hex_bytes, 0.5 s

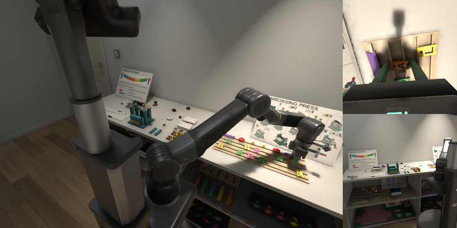R 665 628 611, 0 100 0, -56 0 -83, 57. Base. Camera 654, 1 49 87, 100 -1 0

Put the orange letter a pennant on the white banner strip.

8047FD80280D80C7E7F4D800800800
